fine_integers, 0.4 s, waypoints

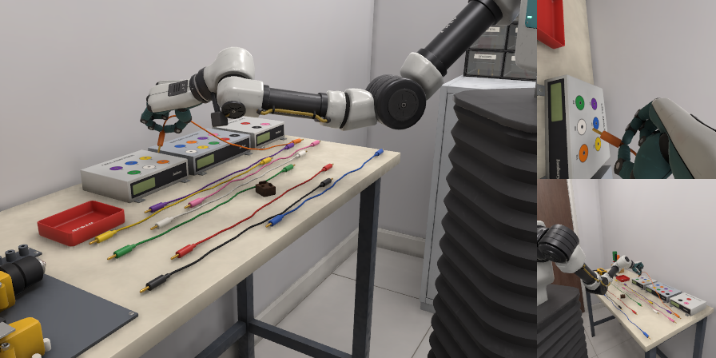R 701 -295 120, 27 -59 -76, 96 10 26, 0, tips 18 34 107, 20 50 108, 6 45 63, -10 42 56, -22 42 51. Base. Camera 599 807 390, -11 -94 -33, -99 12 -1
70054,-29478,11967,17234,17522,-3283,0,1839,3380,10719,1959,4977,10827,633,4470,6272,-1045,4238,5610,-2206,4195,5100,0,0,0

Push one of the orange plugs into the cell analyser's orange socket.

70811,-31459,12287,13994,17564,-5091,0,1862,4106,10265,2125,4049,10166,630,4472,6262,-1065,4260,5593,-2158,4175,5113,4,4,2
